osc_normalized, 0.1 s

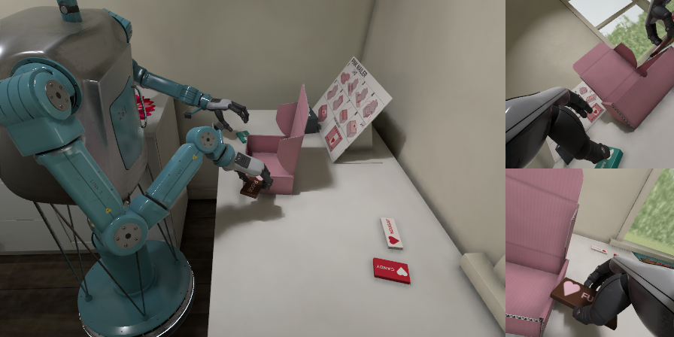R 484 -68 854, 20 32 -93, 92 -39 7, 42, tips 16 17 124, 21 71 125, 4 76 126. L 440 299 835, 60 -22 -77, -72 26 -64, 66, tips 15 -6 124, 21 -87 125, 4 -88 125. Base. Camera 418 -768 1446, 6 79 -61, 100 -6 2

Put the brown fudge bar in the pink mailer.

[0.014, 0.153, 0.008, -0.002, -0.001, 0.121, 0.44, 0.000, 0.000, 0.000, 0.000, 0.000, 0.000, 0.000, 0.000, 0.000, 0.000, 0.000, 0.000, 0.000, 0.000, 0.000, -0.38, 0.000, 0.000, 0.000, 0.000, 0.000, 0.000, 0.000, 0.000, 0.000, 0.000, 0.000, 0.000]
